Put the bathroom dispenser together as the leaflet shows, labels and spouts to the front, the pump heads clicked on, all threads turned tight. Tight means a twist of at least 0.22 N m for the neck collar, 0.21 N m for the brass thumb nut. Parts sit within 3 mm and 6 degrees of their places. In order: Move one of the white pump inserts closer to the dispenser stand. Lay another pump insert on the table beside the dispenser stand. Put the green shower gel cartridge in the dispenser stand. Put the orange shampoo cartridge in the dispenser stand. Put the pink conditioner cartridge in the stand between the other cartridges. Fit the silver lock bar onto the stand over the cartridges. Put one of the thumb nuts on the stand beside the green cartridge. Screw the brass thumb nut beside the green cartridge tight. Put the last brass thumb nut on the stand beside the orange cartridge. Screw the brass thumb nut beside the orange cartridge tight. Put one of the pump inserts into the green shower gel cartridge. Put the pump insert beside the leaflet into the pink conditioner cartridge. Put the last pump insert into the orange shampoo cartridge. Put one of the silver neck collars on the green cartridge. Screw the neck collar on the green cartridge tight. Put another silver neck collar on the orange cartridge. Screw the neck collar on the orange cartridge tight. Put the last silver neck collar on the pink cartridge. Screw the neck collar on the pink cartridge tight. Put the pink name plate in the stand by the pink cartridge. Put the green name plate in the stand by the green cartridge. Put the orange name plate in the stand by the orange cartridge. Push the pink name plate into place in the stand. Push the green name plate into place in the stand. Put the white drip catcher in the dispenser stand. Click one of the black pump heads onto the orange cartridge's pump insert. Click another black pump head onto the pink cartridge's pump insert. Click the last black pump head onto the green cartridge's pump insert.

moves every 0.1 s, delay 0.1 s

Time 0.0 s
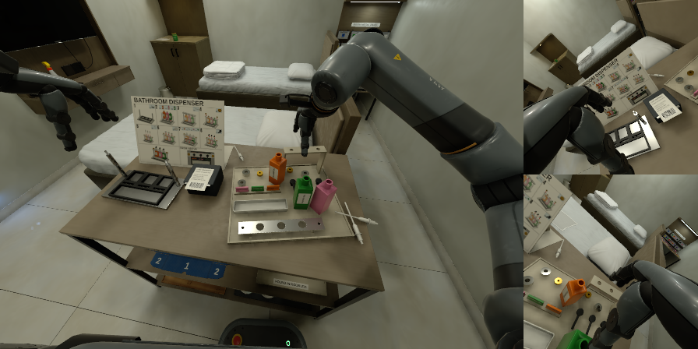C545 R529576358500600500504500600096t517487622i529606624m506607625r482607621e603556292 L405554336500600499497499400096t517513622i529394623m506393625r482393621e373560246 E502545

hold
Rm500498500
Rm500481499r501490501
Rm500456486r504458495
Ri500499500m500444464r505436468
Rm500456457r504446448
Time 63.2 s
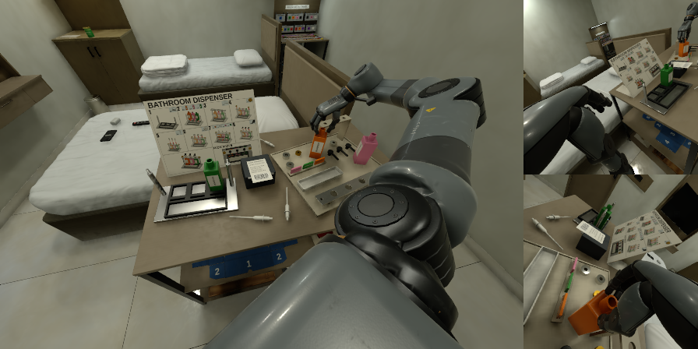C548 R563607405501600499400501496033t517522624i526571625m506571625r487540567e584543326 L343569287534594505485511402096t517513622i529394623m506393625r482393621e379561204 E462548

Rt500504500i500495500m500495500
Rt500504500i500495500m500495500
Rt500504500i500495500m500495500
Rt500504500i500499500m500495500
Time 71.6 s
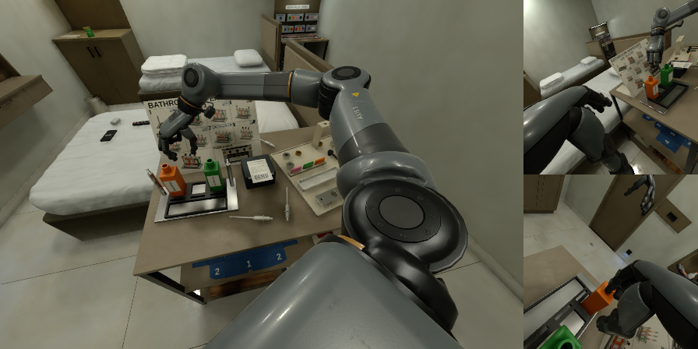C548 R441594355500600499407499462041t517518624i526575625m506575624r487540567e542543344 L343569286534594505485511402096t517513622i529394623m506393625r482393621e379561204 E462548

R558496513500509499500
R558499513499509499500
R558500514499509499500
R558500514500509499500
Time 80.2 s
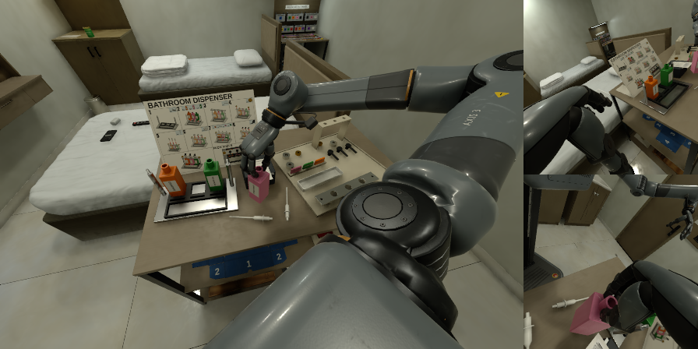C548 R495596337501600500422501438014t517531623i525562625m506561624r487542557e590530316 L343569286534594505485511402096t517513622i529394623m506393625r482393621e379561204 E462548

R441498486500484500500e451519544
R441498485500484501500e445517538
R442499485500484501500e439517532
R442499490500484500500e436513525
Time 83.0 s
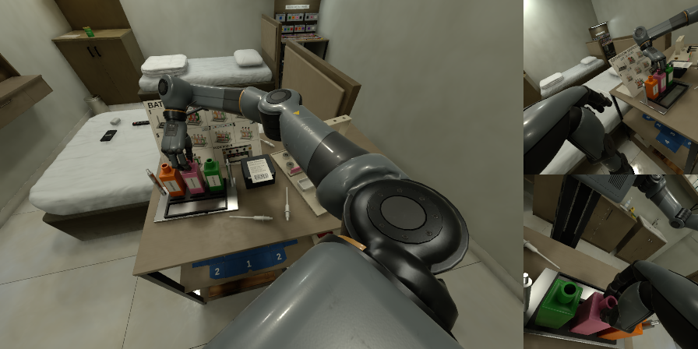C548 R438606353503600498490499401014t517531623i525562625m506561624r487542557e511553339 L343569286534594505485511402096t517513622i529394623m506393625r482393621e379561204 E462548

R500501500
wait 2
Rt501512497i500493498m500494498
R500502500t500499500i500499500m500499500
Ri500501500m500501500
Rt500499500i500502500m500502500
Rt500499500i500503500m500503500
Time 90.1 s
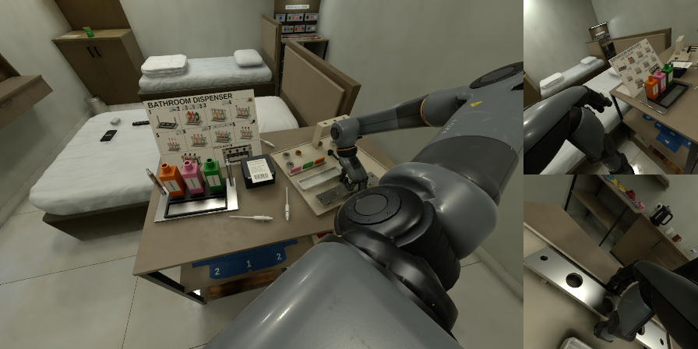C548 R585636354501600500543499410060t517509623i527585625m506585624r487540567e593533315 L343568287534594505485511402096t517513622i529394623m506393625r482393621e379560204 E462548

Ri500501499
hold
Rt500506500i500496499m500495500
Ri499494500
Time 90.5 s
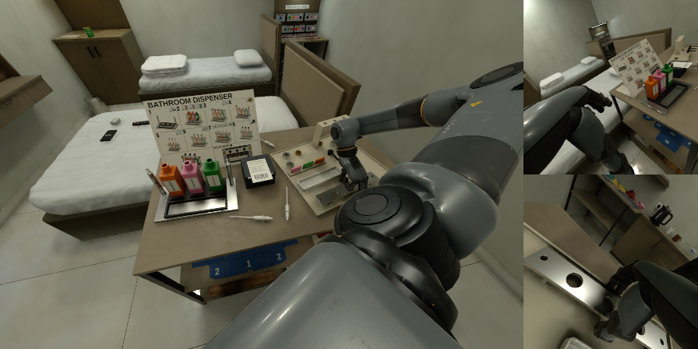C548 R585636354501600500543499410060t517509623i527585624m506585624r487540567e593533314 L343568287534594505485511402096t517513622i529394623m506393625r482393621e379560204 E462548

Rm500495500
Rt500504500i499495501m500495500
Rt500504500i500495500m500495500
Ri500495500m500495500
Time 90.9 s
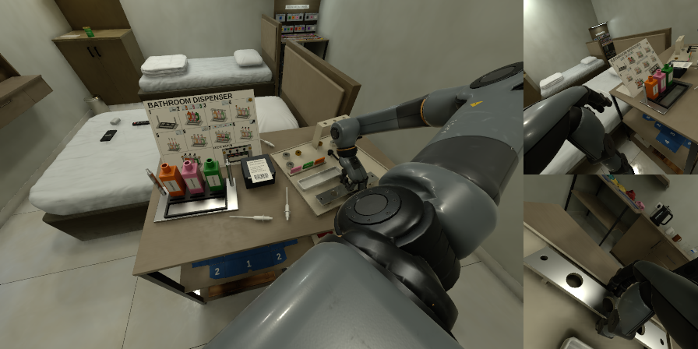C548 R585636354501600500543500410047t517515623i526578625m506579624r487540567e593533314 L343568287534594505485511402096t517513622i529394623m506393625r482393621e379560204 E462548

Rt500504500i500495500m500495500
Rt500504500i500496500m500495500
Rt500503500i500499500m500499500
Rt501510499i500497500m500497499r500500498
Rt501517497i500494499m500494498r500500497
Rt501518496i499492498m500492497
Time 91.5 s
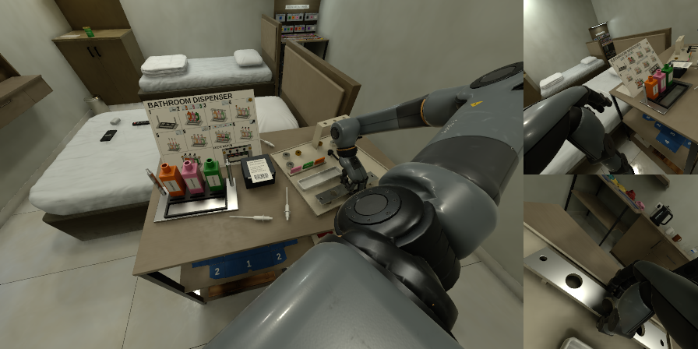C548 R585636354501600500543500410040t517518624i526575625m506575625r487540566e593533314 L343568287534594505485511402096t517513622i529394623m506393625r482393621e379560204 E462548

R498495500500499500500t501519496i499490498m500490497r500500497
R495486500500498500500r500500497
R486479499500493500500
R470478499500483500500r500500497
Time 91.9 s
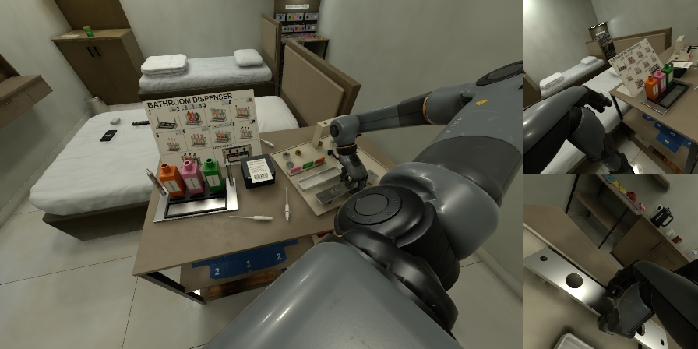C548 R583633354501600500545500411039t517519623i526574624m506574624r487540562e593532313 L343568286534594505485511402096t517513622i529394623m506393625r482393621e379560204 E462548

R456480499500475500500
R449481500499471500500
R446482500499470500500r500501497
R446482500500469500500
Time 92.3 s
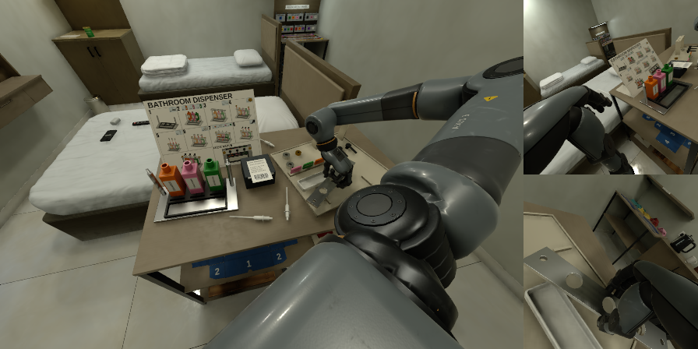C548 R563624354500600500576499435039t516519623i526574625m506574624r487540560e592531314 L343568287534594505485511402096t517513622i529394623m506393625r482393621e379560204 E462548

R446481499500469500500
R446480499500469500500e483506520
R446481499500469500500t502518496r500501499
R446480499500469500500
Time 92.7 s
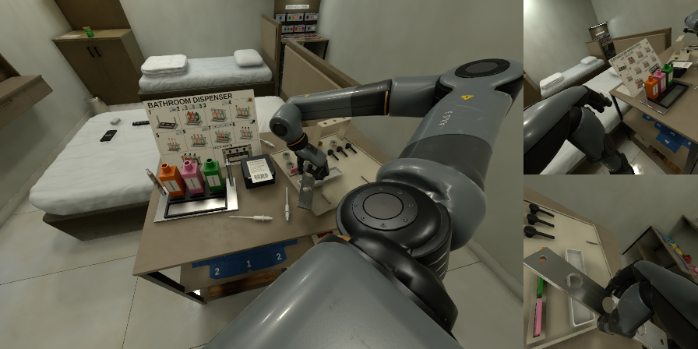C548 R539616354500600500597500477039t516519623i526574625m506574624r487541557e586535322 L343568287534594505485511402096t517513622i529394623m506393625r482393621e379560204 E462548

R446480499500469500500
R446479500500469501500
R446480499500469501500
R446480499500469500500
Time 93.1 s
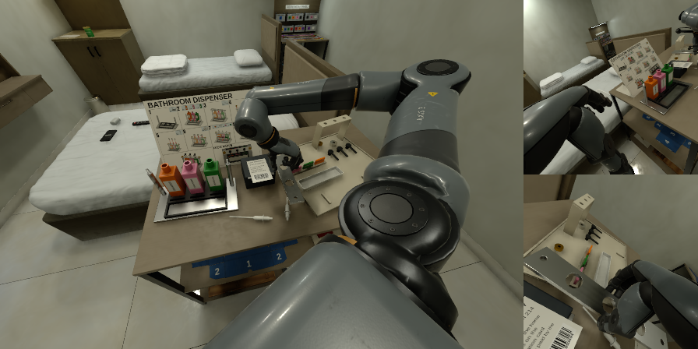C548 R515607354500600500597500525039t516519623i526574625m506574624r487542556e575537332 L343568286534594505485511402096t517513622i529394623m506393625r482393621e379560204 E462548

R446481499500469500500e467496515
R445483500500469501500e467490512
R445485500500469501500e467489509
R445488499500469501500
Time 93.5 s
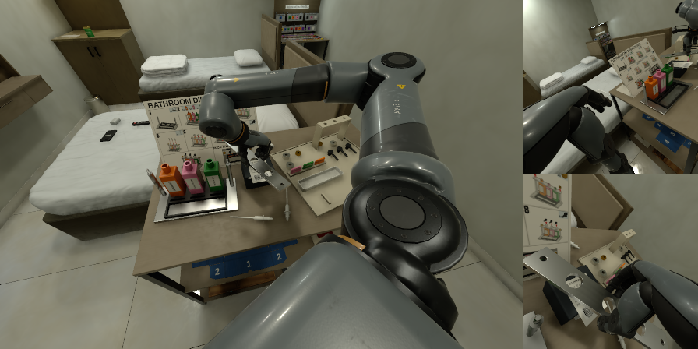C548 R491600354501600500574500567039t516519623i526574625m506574624r487542556e560536339 L343569286534594505485511402096t517513622i529394623m506393625r482393621e379561204 E462548

R445490499500469501500
R445492500500469501500
R444494501500469501500
R444496500500469501500
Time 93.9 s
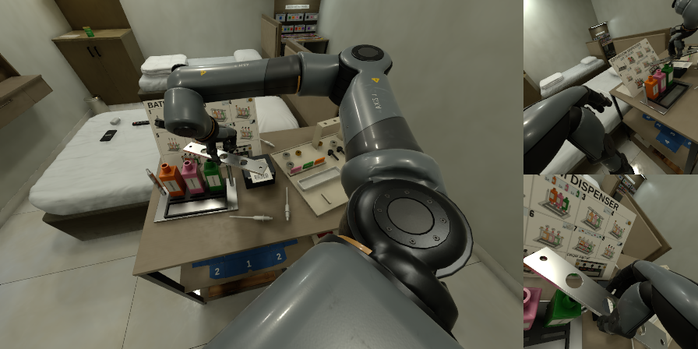C548 R466596354501600499535500594039t517519623i526574625m506574624r487542556e546534342 L343568287534594505485511402096t517513622i529394623m506393625r482393621e379560204 E462548

R445496500500470502500
R449497501500472502500
R459503501500477502500
R475512501500487501500
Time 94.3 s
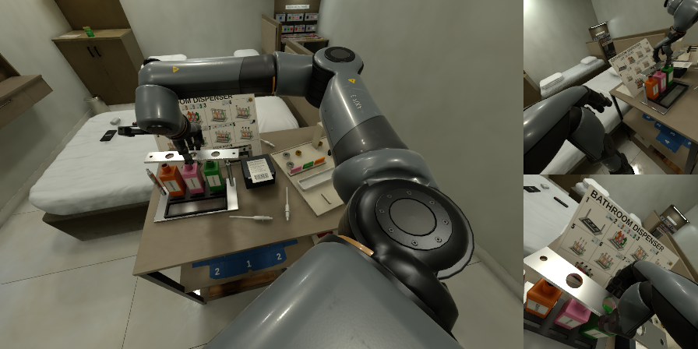C548 R443595353501600500491500600039t517519623i526574625m506574624r487542556e534535342 L343569287534594505485511402096t517513622i529394623m506393625r482393621e379560204 E462548

R489515501500495501500
R497508501
hold
hold
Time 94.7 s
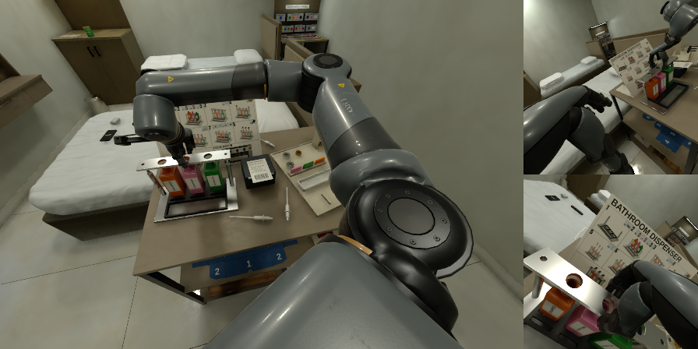C548 R438599353500600500483500598039t517519623i526574625m506574624r487542556e530538343 L343569286534594505485511402096t517513622i529394623m506393625r482393621e379560204 E462548

hold
hold
R501506500500500501500
R501512500
R501513500
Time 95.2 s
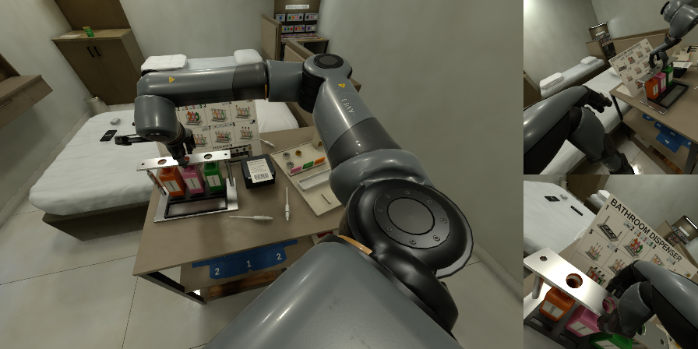C548 R438600354499600500483500599039t517519623i526574625m506574624r487542556e531538343 L343569287534594505485511402096t517513622i529394623m506393625r482393621e379561204 E462548

R500511500
R500506500
Rt503518497r500501500
hold
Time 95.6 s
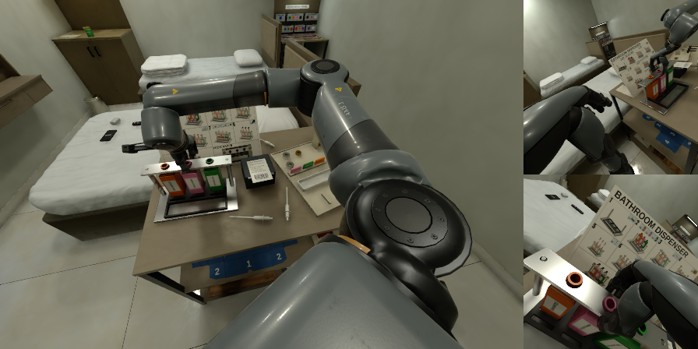C548 R438605354499600500483500599039t517519623i526574625m506574624r487542556e530540343 L343569286534594505485511402096t517513622i529394623m506393625r482393621e379560204 E462548

R501499499
hold
hold
R500502500
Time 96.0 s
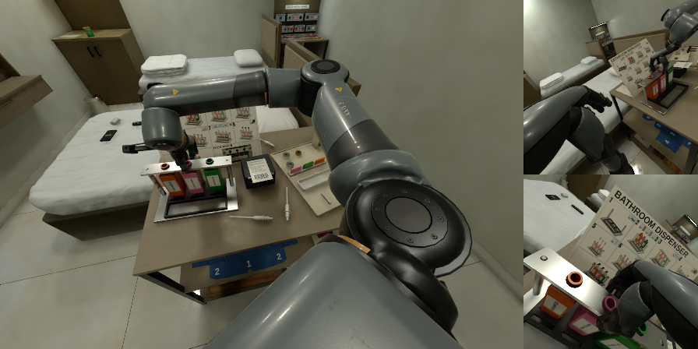C548 R438605354499600500483500599039t517519624i526574625m506574624r486543556e530540343 L343569286534594505485511402096t517513622i529394623m506393625r482393621e379560204 E462548

R500505500
R500507500
R500506500500501500500
R500503500
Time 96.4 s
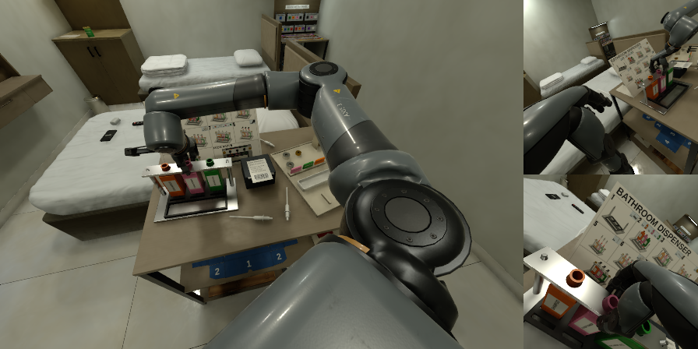C548 R438608354499600500483500599039t517519624i526574625m506574624r486543556e530541343 L343568287534594505485511402096t517513622i529394623m506393625r482393621e379560204 E462548

R501502499
Rt502519496m500491498
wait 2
Rt501510498i500495499m500496499
Rt501500500i500499500m500499500
Rt500499500i500501500m500501500
Rt500499500i500502500m500502500
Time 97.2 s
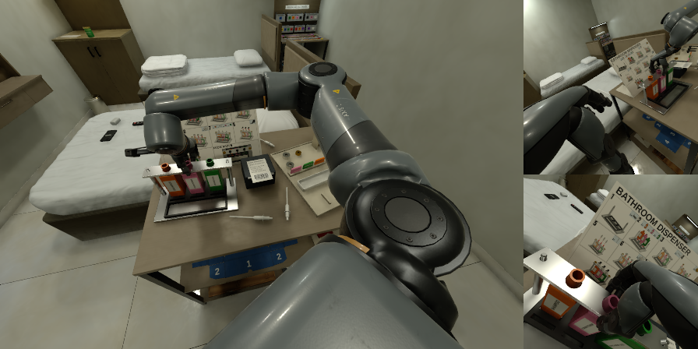C548 R438608354499600500483500599040t517517624i526574625m506574624r486543556e530541343 L343569287534594505485511402096t517513622i529394623m506393625r482393621e379561204 E462548

R500502500t500499500i500503500m500503500
Rt500498500i500503500m500503500
Rt500492500i501509500m500509501r500498504
Rt500491500i501509500r500497506
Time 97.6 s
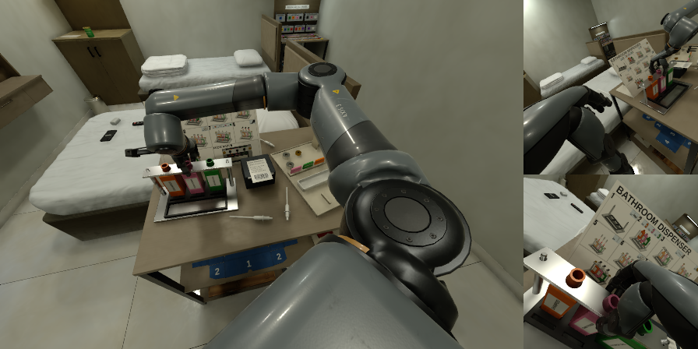C548 R438608354499600500484500599045t517515624i526577625m506577624r486543556e530541343 L343568287534594505485511402096t517513622i529394623m506393625r482393621e379561204 E462548

Rt500493500i501506500m500505501r500497507
Rt500499500i500501500m500501500r500499506
Rr500500504
hold
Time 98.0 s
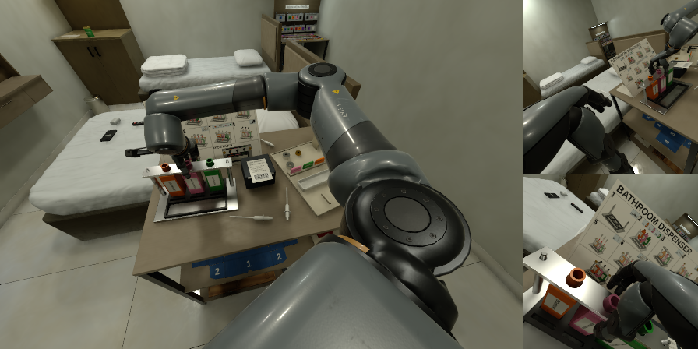C548 R438608354499600500484500599060t517508624i527585625m506584625r487540564e530542343 L343568287534594505485511402096t517513622i529394623m506393625r482393621e379560204 E462548

Rr500500502
Rr500500501
R501494500
R501483500
R500476499
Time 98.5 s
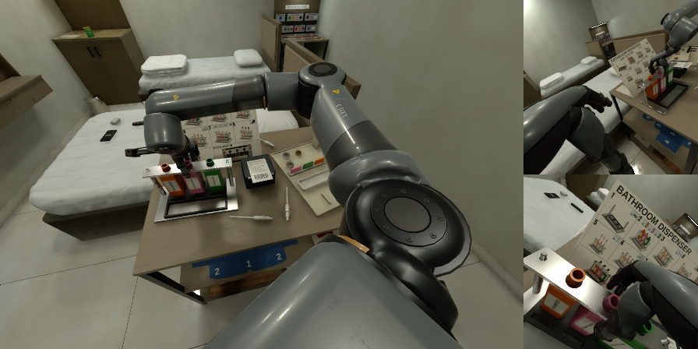C548 R438608354499600500484500599058t517509624i527584625m506584625r487540567e530541343 L343568287534594505485511402096t517513622i529394623m506393625r482393621e379560204 E462548

R500474499
R500480500
hold
R500498500
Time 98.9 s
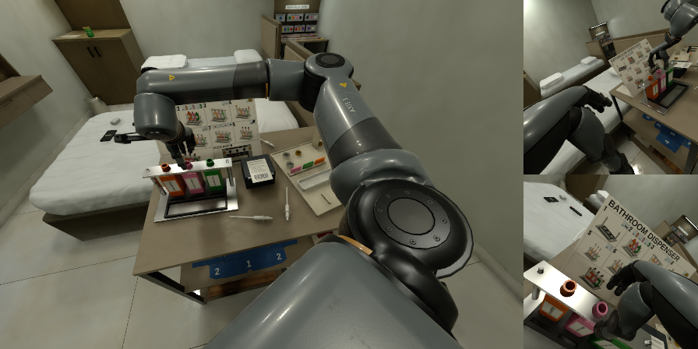C548 R438598354499600500484500599058t517509624i527584625m506584625r487540567e531537343 L343568287534594505485511402096t517513622i529394623m506393625r482393621e379561204 E462548

hold
hold
R511500505t500505500i500495500m500495500
R523501511
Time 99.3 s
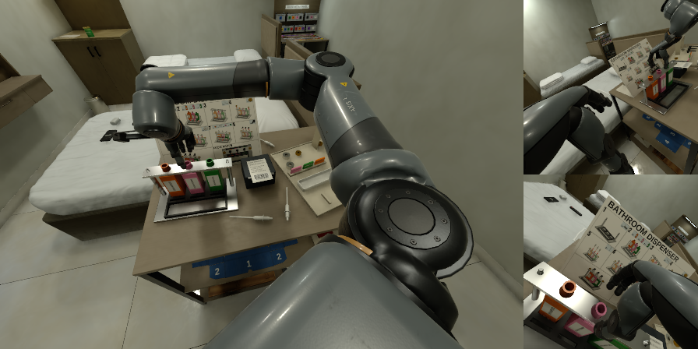C548 R438597354499600500484500599058t517509624i527584625m506584625r487540567e531537343 L343568287534594505485511402096t517513622i529394623m506393625r482393621e379560204 E462548

R535501518i500495500m500495500
R544501522500501500500t500504500i500495500m500495500
R549502524t499504500
R551504525500501500500
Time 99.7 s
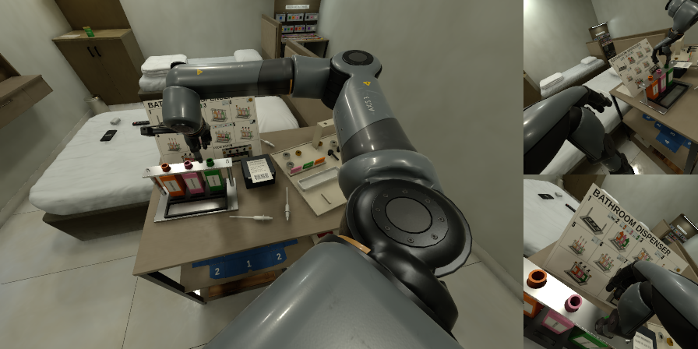C548 R452598361499600500484500599048t517514624i526578625m506578625r487540567e546536342 L343568286534594505485511402096t517513622i529394623m506393625r482393621e379560204 E462548

R551507525500502500500t500502500
R550510525t501507499i500496500m500496499r500500499
R549513525t500501500i500499500m500499500r500501500
R549516524500501499500m500501500r500500501
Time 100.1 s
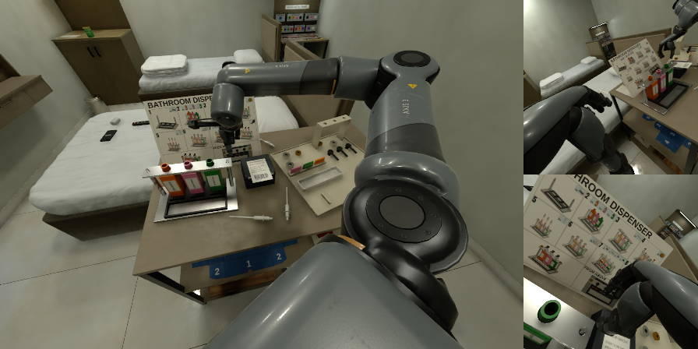C548 R474601372499600500486500599041t517518624i526575625m506575625r487540566e566535336 L343568287534594505485511402096t517513622i529394623m506393625r482393621e379561204 E462548

R548519524500502499500m500502500r500500501
R547521524t500499500i500501500m500501500
R547522524500501500500
R547521523500501500500
